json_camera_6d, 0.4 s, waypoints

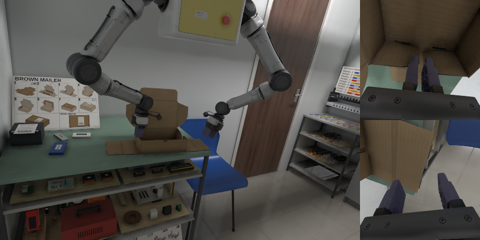R 167 87 1255, -45 88 15, 62 18 76, 60. L -212 72 1104, -19 94 29, 34 34 -88, 11. Base. Camera 1332, 13 -94 -31
{"right": {"position": [0.167, 0.087, 1.255], "rotation": [-0.642, -0.438, 0.629, 0.621, 0.185, 0.762], "gripper": 0.060}, "left": {"position": [-0.212, 0.072, 1.104], "rotation": [0.921, 0.074, 0.383, 0.339, 0.338, -0.878], "gripper": 0.011}, "base": [0.000, 0.000, 0.000]}

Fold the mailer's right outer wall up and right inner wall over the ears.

{"right": {"position": [0.194, 0.117, 1.278], "rotation": [-0.343, -0.343, 0.875, 0.812, 0.360, 0.459], "gripper": 0.057}, "left": {"position": [-0.213, 0.076, 1.107], "rotation": [0.921, 0.073, 0.382, 0.338, 0.339, -0.878], "gripper": 0.012}, "base": [0.000, 0.000, 0.000]}
